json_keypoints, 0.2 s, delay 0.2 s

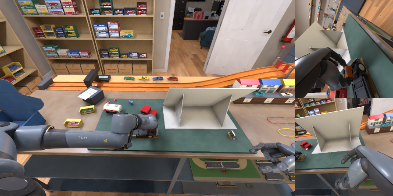R 435 -305 161, -11 68 -73, 99 3 -12, 30, tips 17 14 124, 26 78 125, 6 44 75, -13 40 67. L 515 130 83, 49 12 -86, -45 89 -13, 17, tips 16 -24 124, 26 -69 125, 6 -45 63, -14 -43 56. Base. Camera 131 25 617, 73 23 -65, 29 -96 0
{"right": {"points": [447.6, -386.1, 248.5, 409.9, -305.8, 163.9, 459.8, -304.4, 157.9], "thumb": [17.0, 14.4, 123.8], "index": [26.4, 78.3, 125.2], "middle": [5.6, 43.9, 75.4], "ring": [-13.1, 40.3, 66.9]}, "left": {"points": [455.7, 115.5, 186.5, 506.5, 146.3, 80.7, 522.8, 113.9, 85.4], "thumb": [16.2, -23.9, 123.6], "index": [25.5, -68.9, 124.8], "middle": [5.6, -44.9, 62.9], "ring": [-13.5, -42.5, 56.5]}, "base": [0.0, 0.0, 0.000]}

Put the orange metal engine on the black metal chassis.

{"right": {"points": [447.7, -386.3, 248.7, 410.0, -305.9, 164.1, 459.8, -304.6, 158.1], "thumb": [16.9, 14.6, 123.8], "index": [26.7, 77.8, 125.2], "middle": [5.6, 44.1, 75.0], "ring": [-13.1, 39.9, 66.9]}, "left": {"points": [456.7, 112.8, 180.7, 510.5, 137.4, 75.8, 520.4, 118.3, 78.6], "thumb": [18.2, -32.9, 121.6], "index": [24.6, -60.7, 122.9], "middle": [5.6, -44.9, 62.8], "ring": [-13.4, -42.6, 56.4]}}
